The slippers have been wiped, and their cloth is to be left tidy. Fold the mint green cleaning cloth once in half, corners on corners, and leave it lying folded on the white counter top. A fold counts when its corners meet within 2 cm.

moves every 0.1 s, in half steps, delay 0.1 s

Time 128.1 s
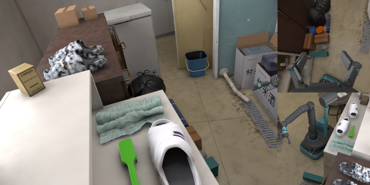C534 R623660457453568557588535531096e621599334

hold
R493496497500498500500
R480488490502494501497
R460478482504486500500
R441468475506480500495
R427458467508476501500
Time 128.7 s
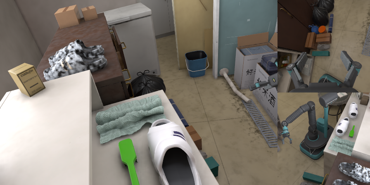C534 R617657454450567555586534537096e621600332

R418454463507474503494
R414452462507472503500
R414452462508470501500
R415452460508470501500
R417454461508472501495
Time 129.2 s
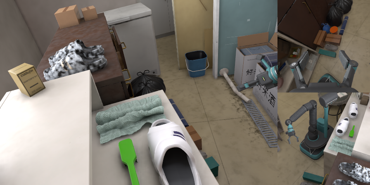C534 R595645444437563546574532559088e620600323

R417452461507472503500
R414452462507470503500
R414454462507470503500
R416452462508472501496
R417452461508472501500
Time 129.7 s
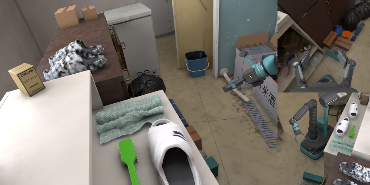C534 R573633434426559532556527578082e623601319

R415452460507470503500
R414454462507470503500
R416454462507472503495
R416454462510472502500
R416454462510472502500
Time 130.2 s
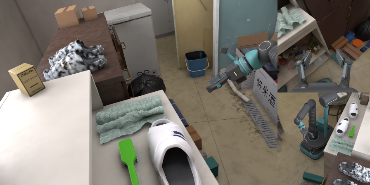C534 R551620423420557517535522591075e626600321

R414452462507470503500
R415452460507470503495
R416454462507472503500
R416454462507472503500
R416454462507472503500
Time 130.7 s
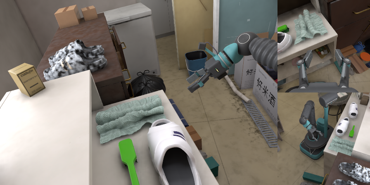C534 R529608412417555501510514598070e624600330

R414452462508472501496
R416452462508470501500
R415454464507470503500
R416454462507472503500
R417454461507472503495
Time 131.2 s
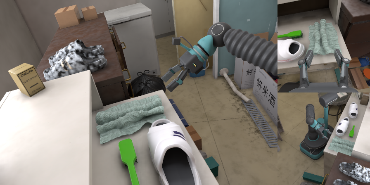C534 R507596402419556483484507599066e615600343

R420456462507472503500
R424458468506474502500
R438466473506480502500
R456478480503486503500
R477486489501492503500
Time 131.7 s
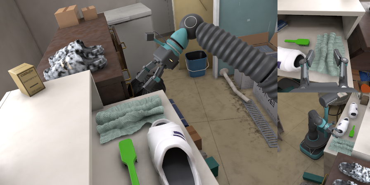C534 R488586393423557470464500593061e596605357

hold
hold
hold
hold
hold
R500498500
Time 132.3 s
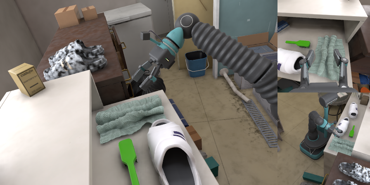C534 R486584392424556468462500592061e592607360

hold
hold
R500500500500498500495
R491506494
R477516489499496502483
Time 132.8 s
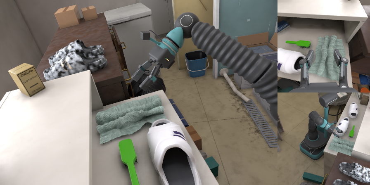C534 R486584392424556468461500592061e591607360

R458528477499494504500
R442540466498492506469
R433546458498490506500
R429548457496490505482
R426550458496490505500
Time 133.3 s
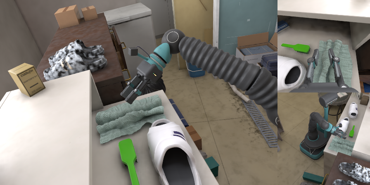C534 R473594384424553462455500589027e588608358

R426548458497490507486
R430546459497490507500
R437540462498492506492
R453532473499494504500
R471520482499496504500
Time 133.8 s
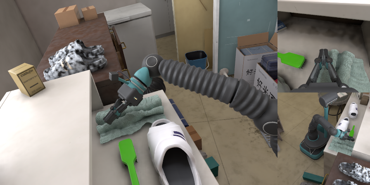C534 R455606374425548454448500585000e579612358

R486508492
R496502499
hold
hold
R498510499
R496520499
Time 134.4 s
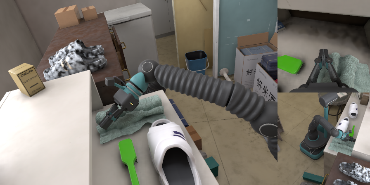C534 R452607372425547453447500585000e576613358

R494524498
R494524498
R494526498
R494526498
R494524498
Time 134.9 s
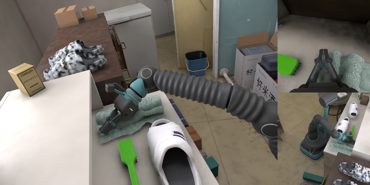C534 R450614372425547453447500585000e577612357

R494524498
hold
hold
hold
R500500500
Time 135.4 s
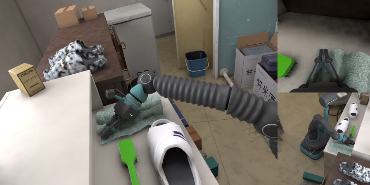C534 R449618371425547453447500585000e577612357

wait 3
R501504498
R501508498
hold
R500506500
hold
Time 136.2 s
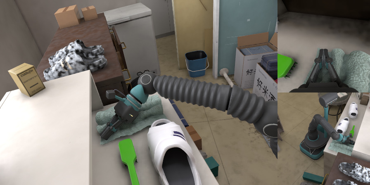C534 R449618371425546453447499585000e578612357

hold
R512504492501492496500
R524504484502484494500
R536502475505480493500
R541500471505476493500
R538500474505478493500
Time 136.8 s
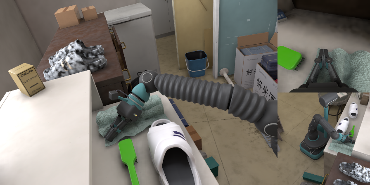C534 R455618367432550446438499578000e578611356

R529500481502482494500
R518500488501490496500
hold
hold
hold
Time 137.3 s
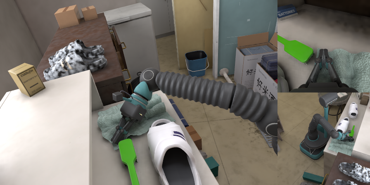C534 R460618364439553440430500571000e579611356

hold
R503488503
R507474509
R512456518
R516444530500502500512
R527444545500510500500
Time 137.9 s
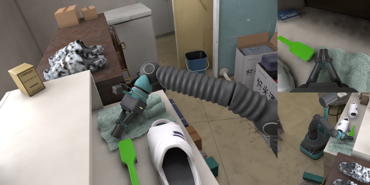C534 R462612366439553441430500572000e578612358

R537450560501518498524
R544452567500522500500
R543458571500522500536
R543458571500522500500
R543458571501522498523
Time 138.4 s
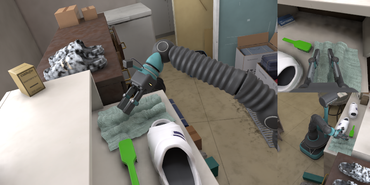C534 R472599383431553451443500582035e582611361

R543458571501522498500
R542460568503522499513
R540464563502520501500
R534466556500518500504
R524476542500514500500
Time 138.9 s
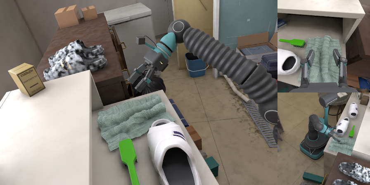C534 R482589401423554466459500591059e586611366

R517484528500510500500
hold
R502498505
hold
hold
hold
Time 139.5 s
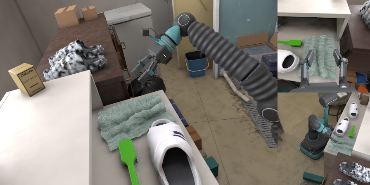C534 R485586406421554470465500594060e587612369

hold
hold
R501500498
hold
hold
R500500500
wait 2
R503512503500502500493
R505526509501502498474
R509544514501504498500
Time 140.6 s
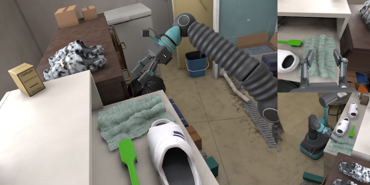C534 R485587406421554471465500594060e588611368

R511560522501506498460
R516572524501508498460
R518578526501510498465
R513568520501508498500
R509552516501506498500
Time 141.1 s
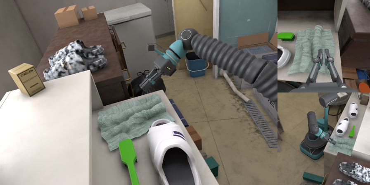C534 R488603411420555475471500596000e597606361

R503540510
R500532504
R498528499
R498526499
R498526499
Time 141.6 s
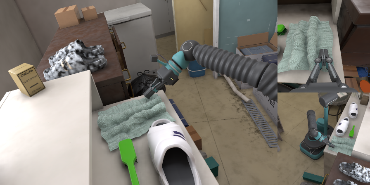C534 R489614414420556477473500596000e600605358

R498522499
R498512499
hold
hold
R493502512500494500500
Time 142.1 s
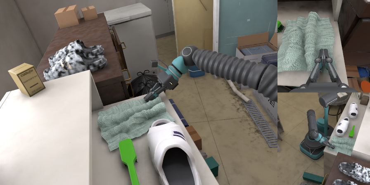C534 R488618413420556478473500596000e600604358

R487500527500488500500
R479502541500484500500
R478500545500482500500
R480502539500482500500
R484500530500486500500
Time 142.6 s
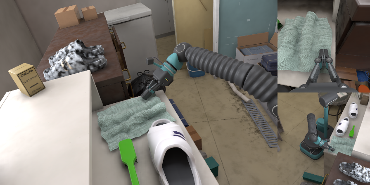C534 R485618421423556469463500593000e592610369

R491500518500492500500
hold
hold
hold
R501490498
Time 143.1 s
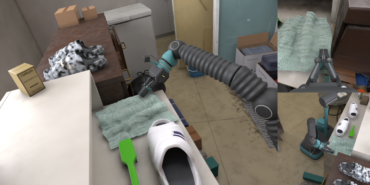C534 R483618425425556464457500590000e586615376

R502474494
R504454489
R507440481499500502520
R511436466
R517434451499502502540
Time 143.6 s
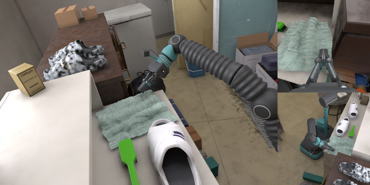C534 R483610423425556464457500590000e585615377

R524436440499504502500
R524438439499504502540
R520444443499502502540
R517452453500502500531
R514464465
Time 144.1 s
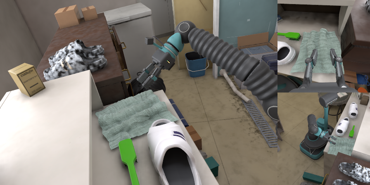C534 R489594409424555466459500591049e591610367

R510476476499500502500
R504490489499500502500
hold
hold
hold
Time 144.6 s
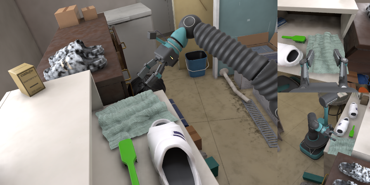C534 R491588403423554467460500592060e593608364

R507512503500500500497
R513526505500500500487
R525546508
R533562509500500500477
R539572511
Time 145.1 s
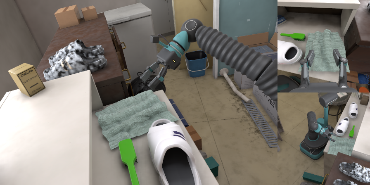C534 R493594404423554466460500592053e597606361

R539576511501498498495
R529566507
R517550505
R504540500
R496536499
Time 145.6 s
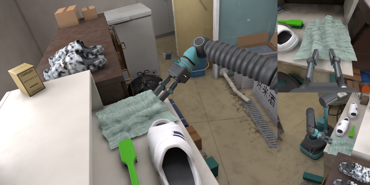C534 R501611406423554466459500591032e606603354

R493530497
R493524497500500500489
R495514496
R496506499500500500478
R496502499
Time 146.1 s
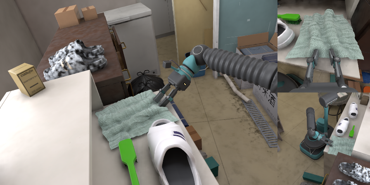C534 R500618406423554466459500591032e606602353

R496502499500500500490
R496502499500500500492
R496502499500500500495
R496502499501500498495
R496502499501500498495
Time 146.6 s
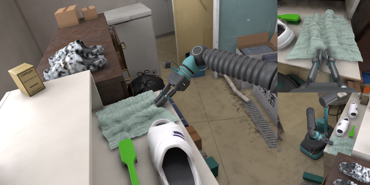C534 R499618405423554466459500591010e606602353

R496502500500500500491
R496502500500500500495
hold
hold
hold
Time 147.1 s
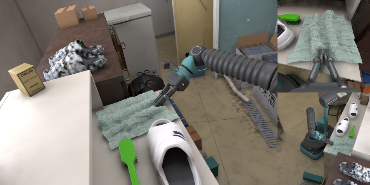C534 R498618405423554466459500591007e606602353

hold
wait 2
R498486499
R493466497
R487440495499500502500
R480422492
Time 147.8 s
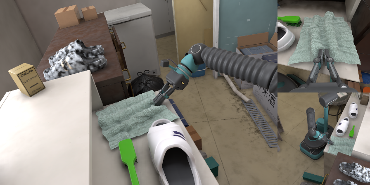C534 R498615405423555466459500591003e605603354

R465414484
R449416476499500502500
R435428470
R423442465
R412468461
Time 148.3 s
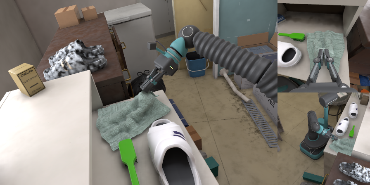C534 R487595400423554466459500591003e595606360

R409492458
R412520461
R423540465
R441550475
R458552481
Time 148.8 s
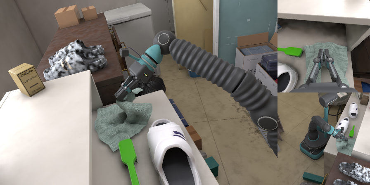C534 R465595390423554466459500591003e579613364

R469554486
R477552489
R482544491
R487534495
R493520497
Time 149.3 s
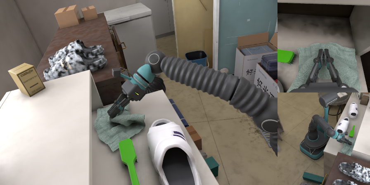C534 R457608386423553465459500591003e579612360

hold
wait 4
R500500500500500500527
hold
hold
hold
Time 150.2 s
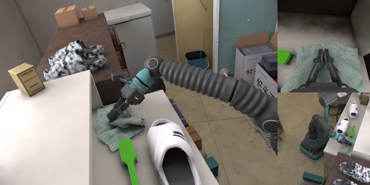C534 R456611385423553465459500591003e580612359

hold
hold
hold
hold
hold
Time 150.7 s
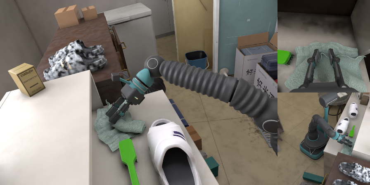C534 R456611385423553465459500591030e580612359

hold
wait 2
R506486502
R515472506500500500505
R529456514
R544448520500502500521
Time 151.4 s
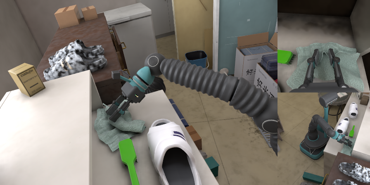C534 R457608386423553466459500591030e580612360

R564454528500504500500
R579466534500506500524
R581474534499506502500
R572480531500506500511
R553486523
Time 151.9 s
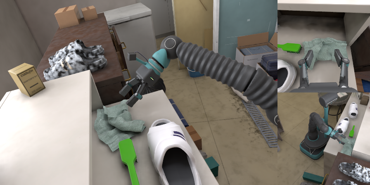C534 R474598394421553468463500593065e590608359

R535490516500502500500
R517496507
hold
hold
hold
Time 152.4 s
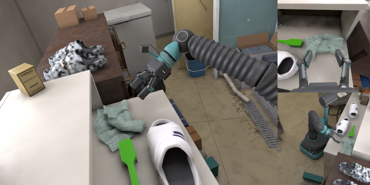C534 R482596397420553470464500593070e595606358

R503504497500496500500
R509510495499492502496
R516518491499484502500
R521524485497478503491
R524530482496474505500
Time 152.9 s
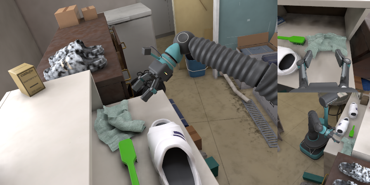C534 R484599396423552463457500590070e596605358

R527532481496470505491
R526532482499470504500
R523530485499474504500
R520520487497482503500
R512514492497488501500
